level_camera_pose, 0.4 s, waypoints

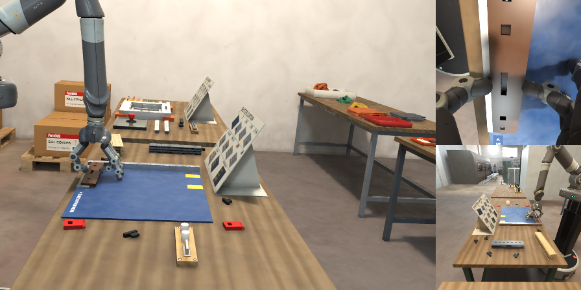R -410 521 1607, -1 100 -1, 99 1 11, 40, tips 0 -34 159, 30 95 176, 0 29 160, -30 95 176. Base. Camera 541, 2 23 97, 100 -9 0
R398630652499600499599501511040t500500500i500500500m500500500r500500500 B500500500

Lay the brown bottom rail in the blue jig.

R398631652499600499599501511025t500505498i500507497m500494497r500507497
